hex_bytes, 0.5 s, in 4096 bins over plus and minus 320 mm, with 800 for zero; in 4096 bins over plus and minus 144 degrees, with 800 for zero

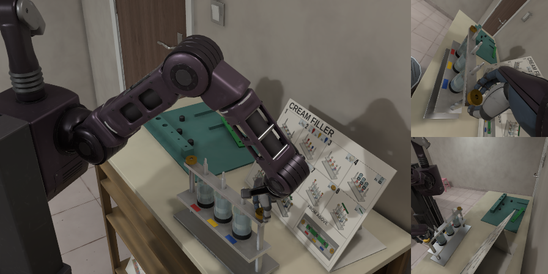R 123 661 761, 1 100 0, -16 0 99, 30, tips 12 18 104, 20 61 105, 5 60 105, -8 34 55, -18 33 49. Base. Camera 862, 0 52 85, 100 1 0

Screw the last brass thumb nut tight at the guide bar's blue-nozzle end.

80380A8007FB8024F6B177FF8198007FA7E08008007E28008008008007FF801808800800800
